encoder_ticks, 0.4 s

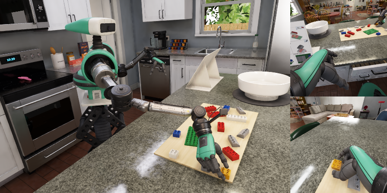R joints 40 69 -36 54 25 -70 134, 431 -801 949, 44 -39 -81, -66 -75 0, 30, tips 15 16 124, 15 77 125, 6 44 74, -10 40 66, -22 39 60. L joints 35 42 -19 119 79 -82 23, 422 95 1076, -26 -42 -87, -84 55 -1, 72, tips 15 12 123, 16 -106 124, 6 -43 75, -10 -40 67, -21 -39 59. Torso joints 312. Base. Camera 90 -1308 1468, 15 92 -36, 98 -18 -7
2499,2838,1634,2664,2338,1253,3576,30,15,16,124,15,77,125,6,44,74,-10,40,66,-22,39,60,2450,2527,1827,3402,2943,1119,2307,72,15,12,123,16,-106,124,6,-43,75,-10,-40,67,-21,-39,59,312,0,0,2048

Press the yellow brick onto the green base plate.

2498,2838,1634,2664,2338,1253,3577,23,15,21,124,15,73,125,6,43,74,-10,41,66,-21,39,59,2450,2527,1827,3402,2943,1119,2307,72,15,12,123,16,-106,124,6,-43,75,-10,-40,66,-22,-38,60,312,0,0,2048
